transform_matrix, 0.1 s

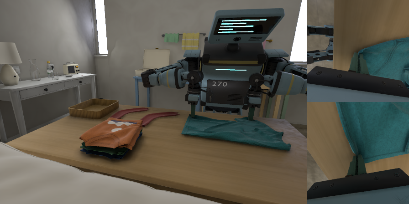R 422 -191 28, -1 -1 -100, 100 -2 -1, 3. L 343 110 14, 2 0 -100, 100 -2 2, 4. Base. Camera 1346 -122 354, -92 -29 -27, -31 95 0
right matrix: 0.017 1.000 -0.006 0.422 1.000 -0.017 -0.006 -0.191 -0.006 -0.005 -1.000 0.028; gripper: 0.003
left matrix: 0.022 0.999 0.025 0.343 1.000 -0.022 0.001 0.110 0.001 0.025 -1.000 0.014; gripper: 0.004
base: 0.000 0.000 0.000

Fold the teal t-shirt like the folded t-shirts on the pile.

right matrix: 0.017 1.000 -0.006 0.422 1.000 -0.017 -0.006 -0.191 -0.006 -0.006 -1.000 0.028; gripper: 0.004
left matrix: 0.022 0.999 0.024 0.346 1.000 -0.022 0.001 0.110 0.002 0.024 -1.000 0.012; gripper: 0.003
